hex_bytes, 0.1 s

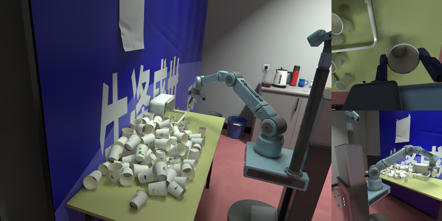R 237 581 1860, -33 94 8, 26 0 97, 59. Base. Camera 743, 2 34 94, 100 -6 0

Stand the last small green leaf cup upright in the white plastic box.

8777038248108017D82E3800800800
